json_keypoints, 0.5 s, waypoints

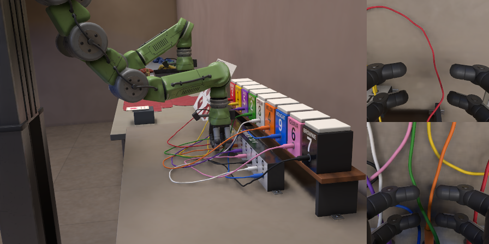R 539 -23 23, 0 0 -100, 0 100 0, 16, tips 18 -16 130, 18 16 130, -18 16 130, -18 -17 131. L 469 296 171, 0 0 -100, 0 100 0, 46, tips 18 31 130, 18 -31 131, -18 -31 130, -18 31 131. Base. Camera 288 -1287 447, 10 97 -24, 99 -12 -5
{"right": {"points": [539.6, -23.4, 143.1, 539.3, -41.3, 23.1, 539.4, -5.3, 23.1], "thumb": [18.5, -15.8, 130.5], "index": [18.4, 16.2, 130.4], "middle": [-18.4, 15.6, 130.3], "ring": [-18.4, -16.7, 130.6]}, "left": {"points": [469.6, 296.1, 290.5, 469.3, 328.8, 170.4, 469.5, 263.0, 170.6], "thumb": [18.4, 30.7, 130.3], "index": [18.4, -31.1, 130.9], "middle": [-18.4, -30.7, 130.3], "ring": [-18.4, 31.2, 130.5]}, "base": [0.0, 0.0, 0.000]}

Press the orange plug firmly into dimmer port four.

{"right": {"points": [545.9, -23.9, 143.5, 545.6, -37.1, 23.5, 545.6, -10.2, 23.5], "thumb": [18.5, -12.4, 129.5], "index": [18.4, 11.3, 129.5], "middle": [-18.4, 11.2, 129.4], "ring": [-18.4, -11.5, 129.6]}, "left": {"points": [469.5, 296.1, 290.5, 469.2, 328.9, 170.5, 469.4, 262.8, 170.6], "thumb": [18.3, 30.7, 130.3], "index": [18.4, -31.2, 130.8], "middle": [-18.4, -30.8, 130.2], "ring": [-18.4, 31.3, 130.4]}, "base": [0.1, 0.0, 0.000]}
